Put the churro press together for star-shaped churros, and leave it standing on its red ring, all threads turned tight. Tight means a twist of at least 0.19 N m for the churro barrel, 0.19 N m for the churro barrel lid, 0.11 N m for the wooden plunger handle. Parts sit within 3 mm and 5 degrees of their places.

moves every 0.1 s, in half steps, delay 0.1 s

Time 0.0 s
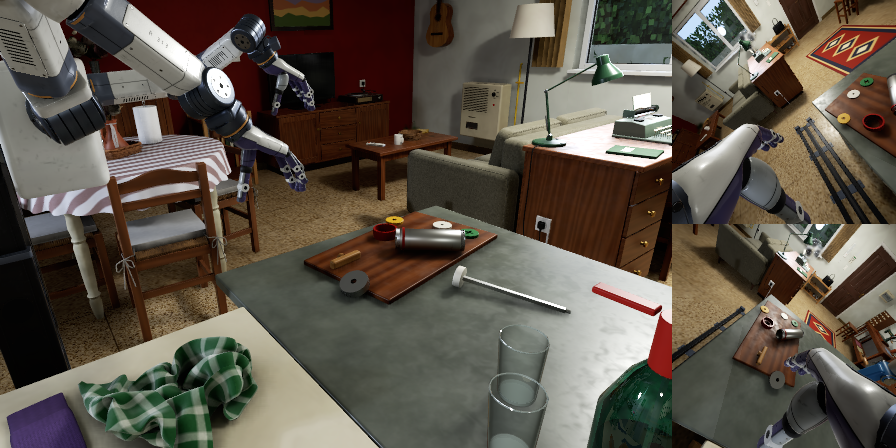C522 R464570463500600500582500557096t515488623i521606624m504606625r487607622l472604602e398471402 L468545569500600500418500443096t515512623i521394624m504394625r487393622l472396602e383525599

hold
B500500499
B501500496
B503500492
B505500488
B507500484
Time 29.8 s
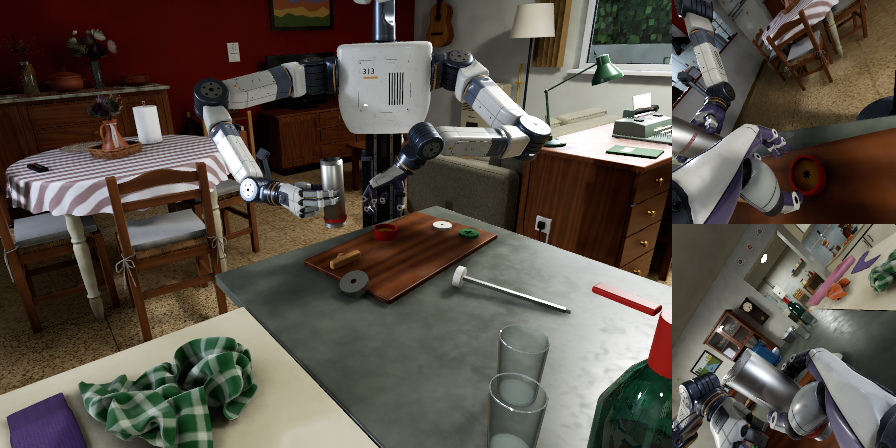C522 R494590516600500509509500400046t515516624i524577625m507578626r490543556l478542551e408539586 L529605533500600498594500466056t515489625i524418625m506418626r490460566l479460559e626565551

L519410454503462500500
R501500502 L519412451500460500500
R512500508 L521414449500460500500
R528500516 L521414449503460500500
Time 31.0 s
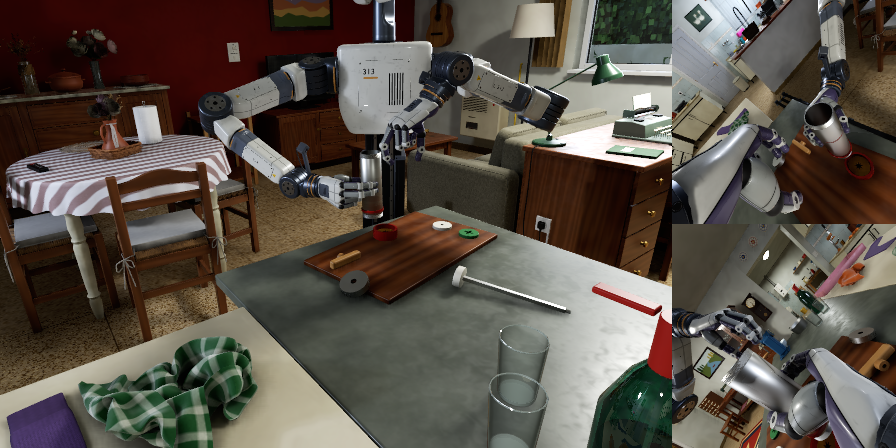C522 R521590531600500509509500400046t515516624i524577625m507578626r490543556l478542551e411550585 L537568512500600500597500526056t515489625i524418625m506418626r490460566l479460559e631548547

R532538517t505536489m499482494
R511530507
R500516500
R498506501
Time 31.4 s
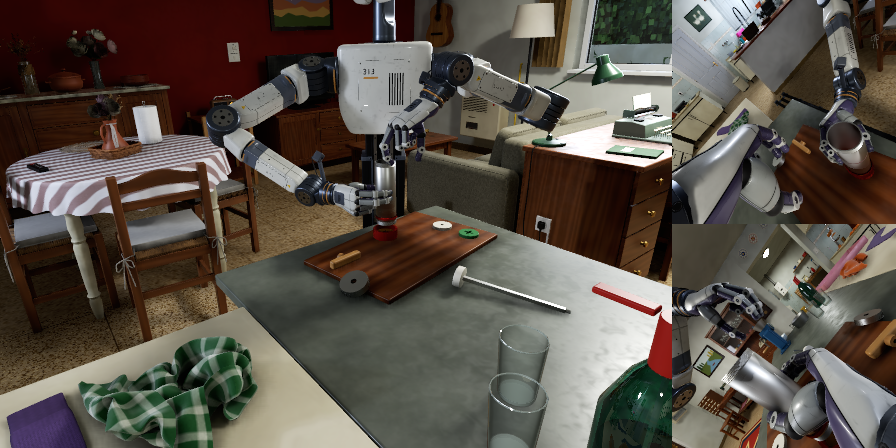C522 R528598535600500509509500400046t516516624i524578625m507577625r490543556l478542551e415558583 L537568512500600500597500526056t515489625i524418625m506418626r490460566l479460559e631548547

hold
hold
hold
R500502500498500501500
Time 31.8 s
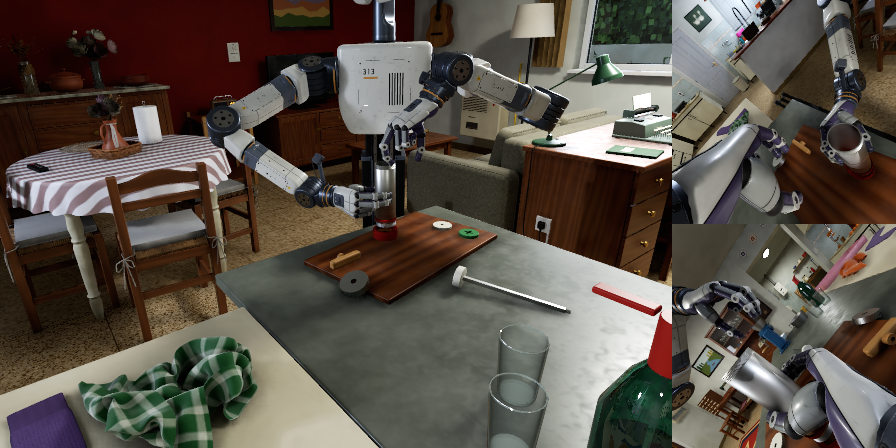C522 R528598535600500509509500400046t516516624i524578625m507577625r490543556l478542551e415558583 L537568512500600500597500526056t515489625i524418625m506418626r490460566l479460559e631548547

R500504497498500504500
R500506497
R500508500
R500508500
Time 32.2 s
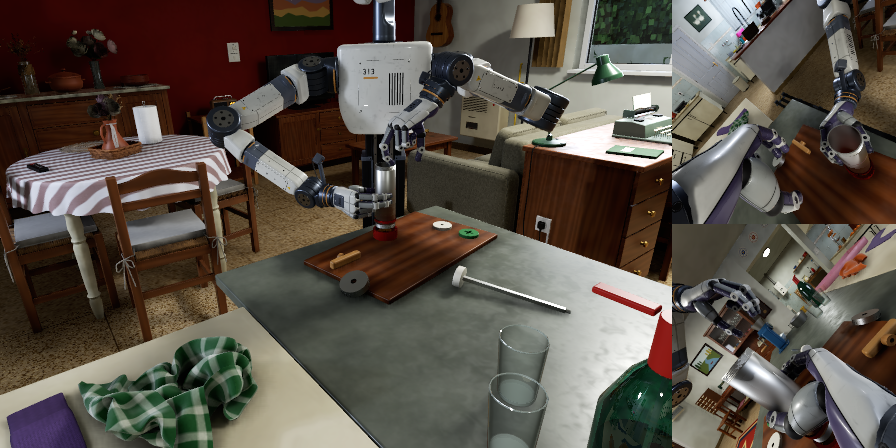C522 R528600535600502509509499400046t516516624i524578625m507577625r490543556l478542551e416559583 L537568512500600500597500526056t515489625i524418625m506418626r490460566l479460559e631548547

R500506500
R500504500
R500506500
R500506500
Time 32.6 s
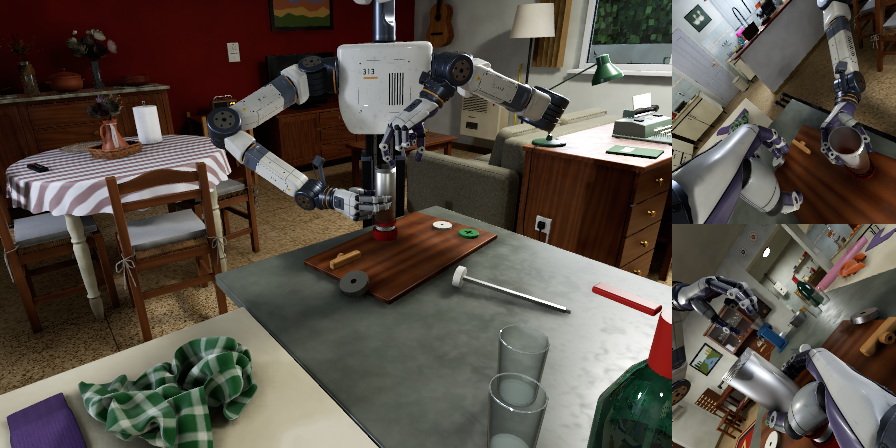C522 R528601535600502509509499400046t516516624i524578625m507577625r490543556l478542551e416559583 L537568512500600500597500526056t515489625i524418625m506418626r490460566l479460559e631548547

hold
R500502500
R500504500
Rt502536489
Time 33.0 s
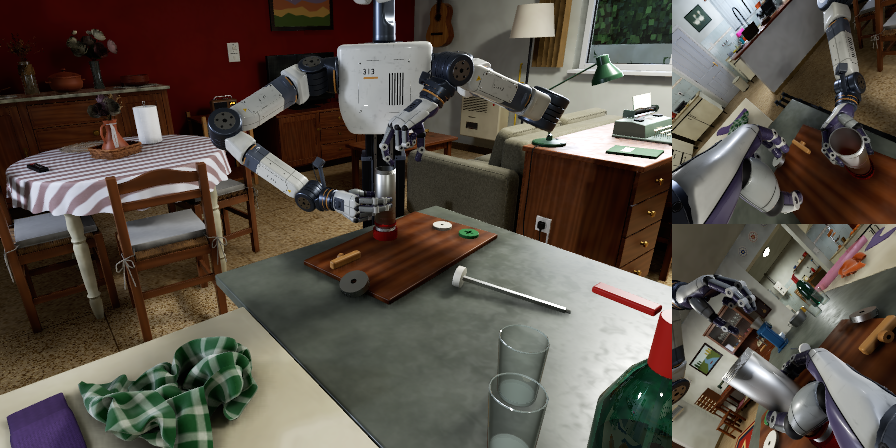C522 R528602535600502509509499400046t516516624i524578625m507577625r490543556l478542551e416560583 L537568512500600500597500526056t515489625i524418625m506418626r490460566l479460559e631548547

R500502500
R500502500
R500504500
hold
